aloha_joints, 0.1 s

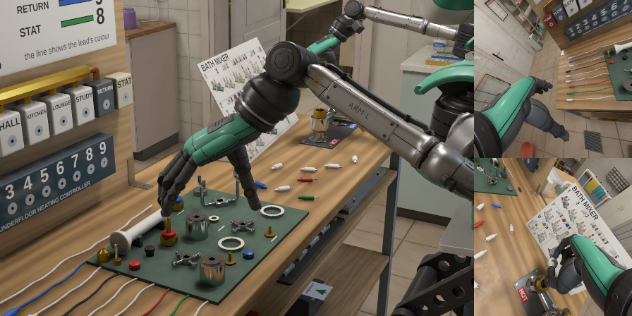R joints 96 73 -81 72 109 -68 -38, 551 -460 192, -1 0 -100, 83 55 0, 9, tips 18 30 107, 18 63 108, 6 45 65, -10 43 58, -22 41 52. L joints 101 121 -68 129 83 -82 36, 312 493 274, 1 0 -100, -88 -47 -1, 96, tips 15 12 123, 21 -106 124, 4 -106 125, -13 -107 122, -28 -104 102. Torso joints 268. Base. Camera -108 1169 648, 46 -81 -36, -87 -49 0
[1.762, 2.118, -1.186, 2.260, 1.447, -1.427, 0.632, 1.00, 0.015, 0.012, 0.123, 0.021, -0.106, 0.124, 0.004, -0.106, 0.125, -0.013, -0.107, 0.122, -0.028, -0.104, 0.102, 1.667, 1.282, -1.419, 1.261, 1.905, -1.192, -0.658, 0.10, 0.018, 0.030, 0.107, 0.018, 0.063, 0.108, 0.006, 0.045, 0.065, -0.010, 0.043, 0.058, -0.022, 0.041, 0.052, 0.268, 0.000, 0.000, 0.000]

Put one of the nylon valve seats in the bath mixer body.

[1.762, 2.117, -1.186, 2.260, 1.447, -1.427, 0.632, 1.00, 0.015, 0.012, 0.123, 0.021, -0.106, 0.124, 0.004, -0.106, 0.125, -0.013, -0.107, 0.122, -0.028, -0.104, 0.102, 1.639, 1.258, -1.407, 1.128, 1.889, -1.165, -0.678, 0.00, 0.018, 0.033, 0.105, 0.019, 0.058, 0.106, 0.006, 0.044, 0.065, -0.011, 0.042, 0.058, -0.022, 0.041, 0.052, 0.268, 0.000, 0.000, 0.000]
